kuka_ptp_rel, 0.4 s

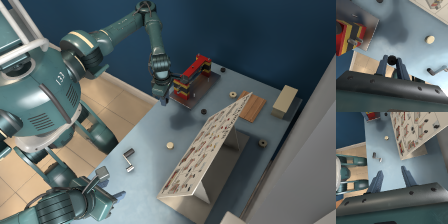R joints 102 45 -87 97 -56 75 -40, 458 -90 278, -7 57 -82, 100 5 -5, 50. L joints 96 88 -100 134 -93 87 60, 305 338 121, 1 0 -100, 25 -97 0, 25. Torso joints 328. Base. Camera 764 -178 950, -40 45 -80, 81 59 -7

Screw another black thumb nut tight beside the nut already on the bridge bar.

R: PTP_REL {A1 0.15, A2 -0.07, A3 0.07, A4 -0.11, A5 0.10, A6 0.17, A7 0.07}
L: PTP_REL {A1 5.96, A2 12.34, A3 2.83, A4 -3.18, A5 3.84, A6 7.70, A7 12.61}
L: GRIP(13.5)
SET_torso({t1 -1.6})
